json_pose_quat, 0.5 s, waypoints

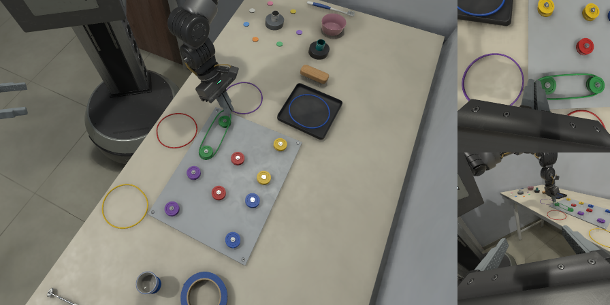R 482 -90 157, -21 93 -29, 93 28 23, 110. L 528 479 34, 35 32 -88, 68 -73 0, 3. Camera 1096 424 843, -46 4 -89, 15 99 -3
{"right": {"position": [0.482, -0.090, 0.157], "rotation": [0.418, -0.423, -0.683, -0.424], "gripper": 0.110}, "left": {"position": [0.528, 0.479, 0.034], "rotation": [0.090, -0.902, -0.355, -0.229], "gripper": 0.003}}

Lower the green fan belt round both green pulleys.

{"right": {"position": [0.483, -0.090, 0.157]}, "left": {"position": [0.536, 0.491, 0.016], "rotation": [0.074, -0.926, -0.280, -0.241], "gripper": 0.000}}
